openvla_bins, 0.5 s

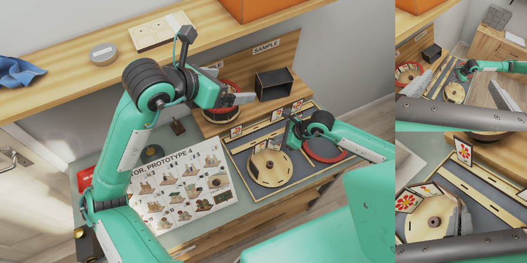R 305 39 976, -46 31 83, 34 -80 49, 3. L 73 -105 548, 75 -14 65, 60 56 -57, 110. Base. Camera 958, -13 -55 -82

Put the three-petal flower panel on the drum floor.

129 131 133 128 128 128 0 128 128 128 128 128 128 255 128 128 128
